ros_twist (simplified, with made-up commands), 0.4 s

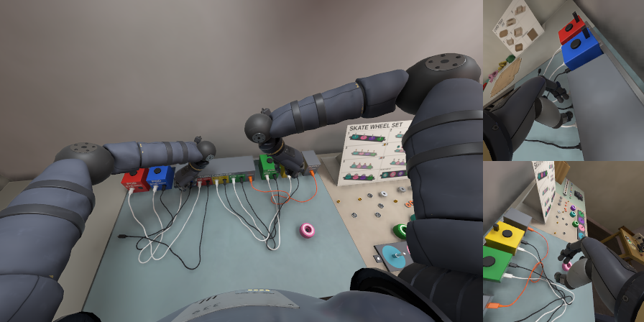R 441 -200 232, 5 -2 -100, -23 -97 0, 25, tips 15 27 125, 24 67 125, 6 67 125, -10 41 66, -22 40 59. L 529 175 69, -1 0 -100, 20 -98 -1, 26, tips 15 -26 125, 24 -67 125, 7 -68 125, -10 -40 65, -22 -40 58. Base. Head -7 50. Camera 128 -9 680, 64 -8 -77, -12 -99 0

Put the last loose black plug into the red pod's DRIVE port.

right_twist: {linear: {x: 0.000, y: 0.000, z: 0.000}, angular: {x: 0.00, y: 0.00, z: 0.00}}
right_gripper: {position: 0.025}
right_thumb: {thumb_x: 0.000, thumb_y: 0.000, thumb_z: 0.000}
right_index: {index_x: 0.000, index_y: 0.000, index_z: 0.000}
right_middle: {middle_x: 0.000, middle_y: 0.000, middle_z: 0.000}
right_ring: {ring_x: 0.000, ring_y: 0.000, ring_z: 0.000}
right_little: {little_x: 0.000, little_y: 0.000, little_z: 0.000}
left_twist: {linear: {x: -0.122, y: -0.001, z: 0.077}, angular: {x: 0.00, y: 0.00, z: 0.00}}
left_gripper: {position: 0.026}
left_thumb: {thumb_x: 0.000, thumb_y: 0.000, thumb_z: 0.000}
left_index: {index_x: -0.002, index_y: 0.003, index_z: 0.000}
left_middle: {middle_x: -0.001, middle_y: 0.004, middle_z: 0.000}
left_ring: {ring_x: 0.000, ring_y: 0.000, ring_z: 0.000}
left_little: {little_x: 0.000, little_y: 0.000, little_z: 0.000}
cmd_vel: {linear: {x: 0.000, y: 0.000}, angular: {z: 0.000}}
head: {pan: 0.00, tilt: 0.00}
